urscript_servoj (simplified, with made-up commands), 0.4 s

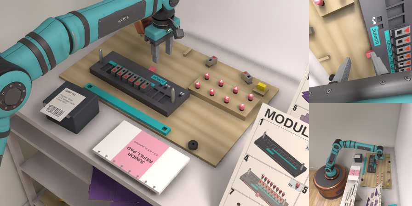R joints 8 24 74 0 82 -88, 886 -122 906, -1 0 -100, -98 19 1, 49. Camera -62 -721 1820, 59 39 -71, 55 -84 -1
servoj([0.1472, 0.4165, 1.2925, 0.0020, 1.4345, -1.5291])
rq_move(141)

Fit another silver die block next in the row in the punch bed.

servoj([0.2274, 0.6415, 0.9289, -0.0023, 1.5708, -1.5269])
